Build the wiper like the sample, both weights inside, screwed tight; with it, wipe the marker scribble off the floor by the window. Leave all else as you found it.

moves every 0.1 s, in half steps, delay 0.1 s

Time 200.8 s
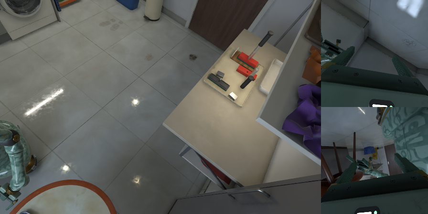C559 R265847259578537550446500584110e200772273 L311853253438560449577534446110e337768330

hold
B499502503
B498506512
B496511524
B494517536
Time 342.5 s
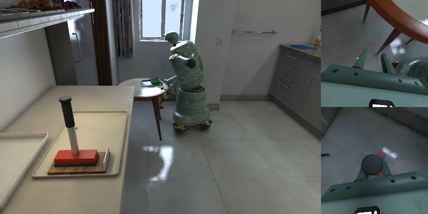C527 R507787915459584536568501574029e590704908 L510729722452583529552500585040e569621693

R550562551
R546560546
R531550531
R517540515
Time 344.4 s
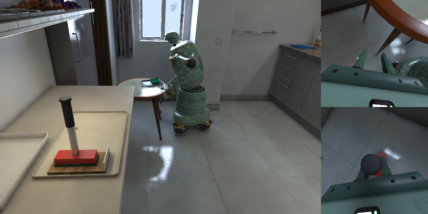C527 R498807919456582536568504573030e571709902 L510729722452583529552500585040e569621693

R423496462e436506478
R423496462e432502475
R430496465497498503500e431498473
R445494468498498501500e439496477
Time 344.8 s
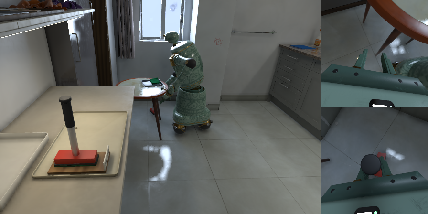C527 R481807911455582535568505573030e556710895 L510729722452583529552500585040e569621693

R486496482502500493500e476500488
R526498496506500487500e516506496
R559500513506500487500 L502500499501500502500
R570500526
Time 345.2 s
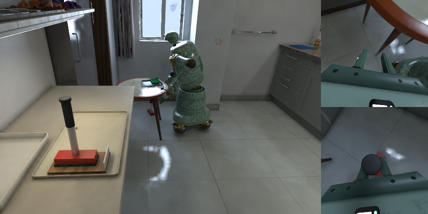C527 R477807907459584537568501574029e550710892 L510729722452583529552500585040e569621693

R576500535
R576500535
R575500533
R573500534
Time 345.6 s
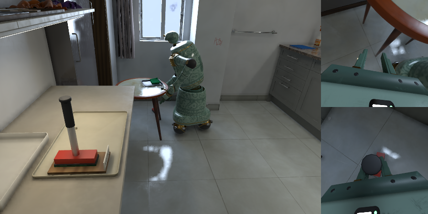C527 R493807913460584537568499574029e566710897 L510729722451582529552500585040e570621694

R574500535
R576500535
R578500534500500496500e548486530
R569500529499500498500
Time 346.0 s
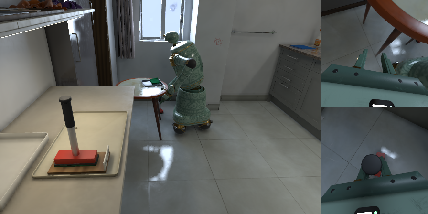C527 R509807920460584537568500574029e580708902 L510729722451582529552500585040e570621694

R534500506496500506500
R495498481494502511500
R458498465492502512500
R435498461492500512500
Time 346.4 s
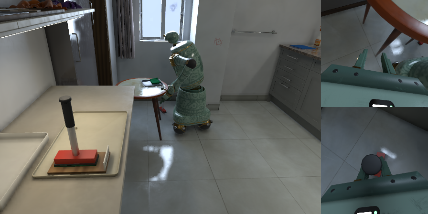C527 R517807923458583536567502574029e587706904 L510729722451582529552500585040e570621694

R425500461493500509500 L500498500
R420498460
R420498460
R420498460
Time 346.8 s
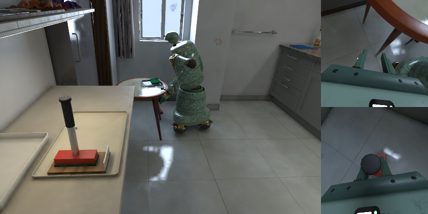C527 R503807915456582536568504573030e577709898 L510729722451582529552500585040e570621694

R420498460e433506483
R420498460e430502485
R421498462e427500479
R428494464e436500478
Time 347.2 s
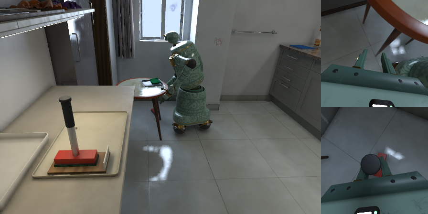C527 R486807908455582536568505573030e562711893 L510729722451582529552500585040e570621693

R455476479497500499500
R490454495503500490500
R524430512506498489500
R540414519
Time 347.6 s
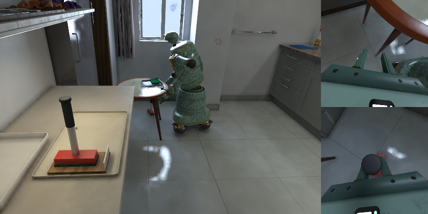C527 R477803903458584535568503573029e556711890 L510729722451582529552500585040e570621694

R545410521501500502500
R540416521e577492521
R533436517
R520456512
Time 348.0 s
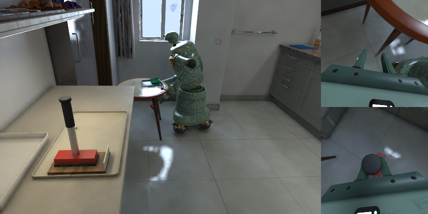C527 R486785907460584536568501574029e574710894 L510729722451582529552500585040e570621694

R511476506
hold
hold
hold
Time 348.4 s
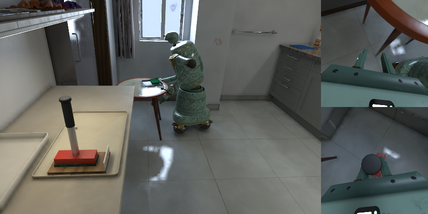C527 R489780908459584536568501573029e579709895 L510729722451582529552500585040e570621694

hold
R500492500
R500488500e501496491 L500492500
R499480498e504490477 L500484500e501486497
R499470498e504480473 L502476499e504480494
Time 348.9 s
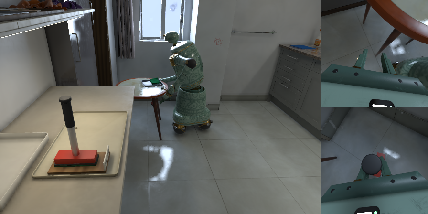C527 R488779909459584536568501573029e579709894 L510729722451582529552500585040e570621693

R500462500501500502500e503472475 L500468500e506476493
R500456500e503464475 L500460500501500502500e507468491
R502450499e503460475 L502454499e507462491
R499442498e503458475 L502448499e507456491
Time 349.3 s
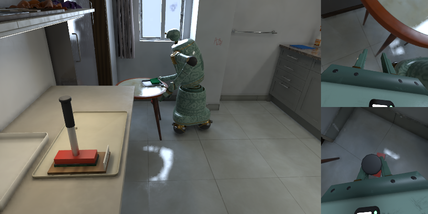C527 R488772909458583537568501574029e580703889 L510722722451582530552500585040e571615692

R499440498e503458475 L500446500e505452491
R502448499e503458481 L500452500e505458491
R502454499e503458486 L500458500e507464491
R502454499e501458487 L502458499e507466491
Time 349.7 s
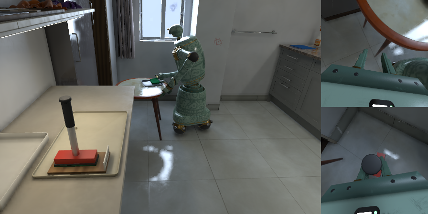C527 R488761909459583537568501574029e580694884 L510711722451582530552500585040e573605690

R500452500e501458487 L502458499e505464491
R502452499e501458487 L502456499e505462491
R502456499e500458489 L500458500e505464491
R501454497e500458489 L500458500e503464492
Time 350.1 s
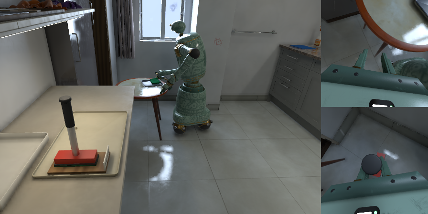C527 R488752909459583537568501574029e580685882 L510702722451582530552500585040e574597688

R502454499e500458489 L502458499e503464492
R500452500e500458489 L502456499e503462492
R502454499e501458491 L502458499e503464492
R501456497e501458491 L500460500e503466492
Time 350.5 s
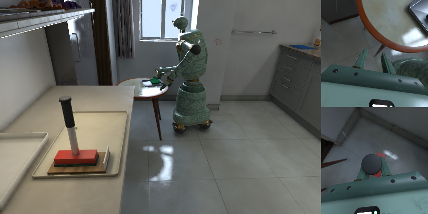C527 R488743909459583537568501574029e580676880 L510692722451582530552500585040e575589687

R502458499e501458491 L500462500e502466493
R502458499e499458492 L502462499e502466493
R502454499e499456492 L503458501e502464493
R502452499e501454491 L500456500e502460495
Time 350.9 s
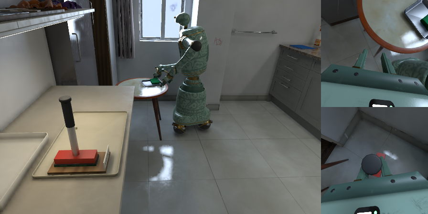C527 R488734909459583537568501574029e579667878 L510684722451582530552500585040e575581685

R500452500e499454492 L500456500e502460493
R502454499e499456492 L502458499e502462495
R501454497e499456492 L502458499e502462495
R502456499e499456492 L502460499e500462494
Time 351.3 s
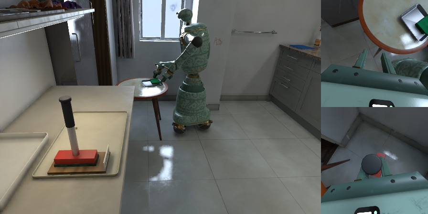C527 R488725909459583537568501574029e579657876 L510675722451582530552500585040e576573684

R502454499e499456492 L500460500e498462494
R502456499e499456492 L500458500e500462496
R501456497e497456493 L502458499e500460496
R502456499e497454493 L503460501e499462496
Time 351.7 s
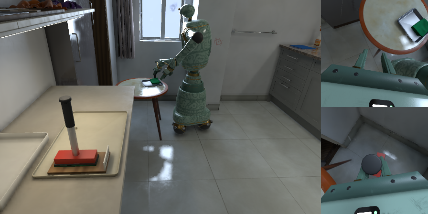C527 R488716909459583537568501574029e578647875 L510666722451582530552500585040e576565683

R502456499e496454491 L503460501499500498500e499462496
R502460499499500498500e494454491 L502464499e499464496
R502466499e493454494 L500470500e496470495
R504476499e496464495 L500478500e497478497
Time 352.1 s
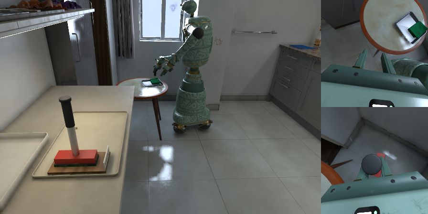C527 R488708908459584536568501574029e577637873 L510657722451582529552500585040e576556682

R501482497e495480493 L502486499e497484499
R502490499e499494492
hold
hold
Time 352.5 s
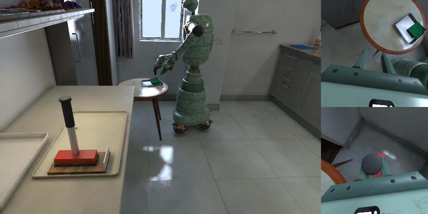C527 R489705909460584536568501574029e576632873 L510655722452582529552500585040e575553681

hold
R501494497
R501494497500498500500
R495494493500486500500
R490494487500474500500
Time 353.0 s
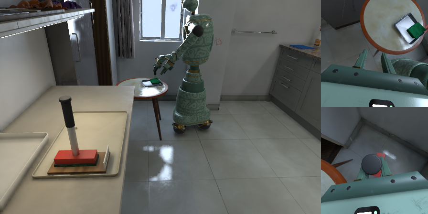C527 R489705908459584536567501574029e576632872 L510654722452582529552500585040e575553681

R488494481501466502500
R488496481501462502500
R488496481500462500500
R488494481500462500500
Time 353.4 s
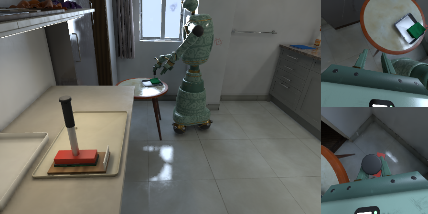C527 R486705905451584526548501588029e579633878 L510654722452582529552500585040e575553681

R488494479500462500500
R488494479500462500500
R488494481500462500500
R488494481501462502500
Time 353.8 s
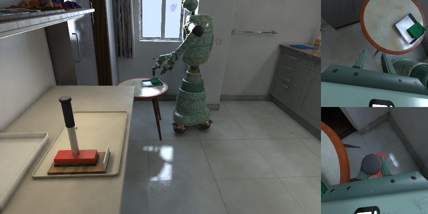C527 R483705900446584511521501598029e580632886 L510654722451582529552500585040e575553681

R488492481501462502500
R489486478500462500500
R486460475502464499500
R483432472500468500500
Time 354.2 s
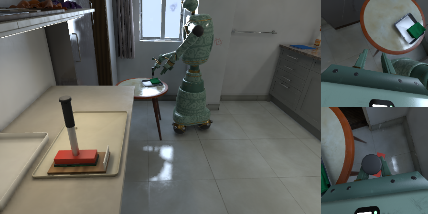C527 R480704896445584495492500600029e578630895 L510654722451582529552500585040e575553681

R480406471501478502500
R481392473501490502500
R482384477
R483384479
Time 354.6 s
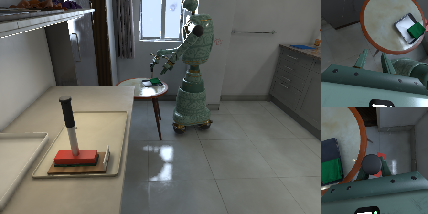C527 R477687890447584487475500597029e578629899 L510654722451582529552500585040e575553681

R481384479
R482384481
R484384481
R483384479
